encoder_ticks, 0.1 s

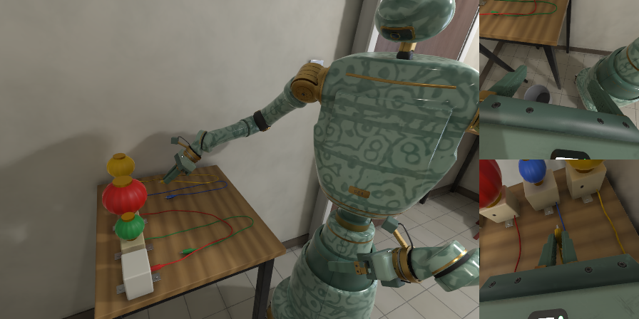R joints -28 41 31 102 40 -52 -135, 349 -634 67, 60 -42 -69, -57 -82 1, 11. L joints 45 39 -65 103 -105 68 -99, 369 35 95, -19 -74 -64, -86 44 -25, 110. Torso joints 368. Base. Camera 901 33 584, -76 -47 -45, -55 83 6
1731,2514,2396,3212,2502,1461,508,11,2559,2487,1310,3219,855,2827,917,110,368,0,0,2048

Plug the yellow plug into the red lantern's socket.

1809,2502,2327,3240,2464,1398,555,0,2559,2487,1310,3218,856,2827,916,110,368,0,0,2048
